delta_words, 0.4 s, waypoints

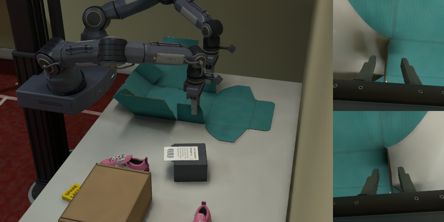R 96 976 1592, 1 100 3, -28 3 -96, 38. L 170 975 1835, -1 100 -3, -28 -4 -96, 50. Base. Camera 1046, -1 53 85, 100 2 0

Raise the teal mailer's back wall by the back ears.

R right 0 close 38 L right 0 tipaway 0 B500500500
